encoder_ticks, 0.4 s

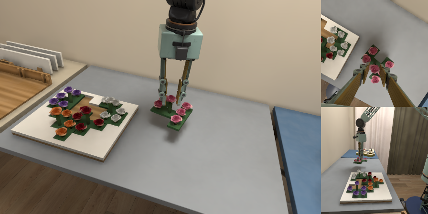R joints 53 50 88 0 41 -35, 559 -693 159, 0 0 -100, -31 -95 0, 39. Torso joints 193. Base. Camera -2 -369 589, 72 -36 -59, -40 -91 8
2647,2621,3054,2047,2519,1653,39,193,0,0,2048

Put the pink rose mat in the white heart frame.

2619,2583,3060,2047,2550,1903,34,193,0,0,2048
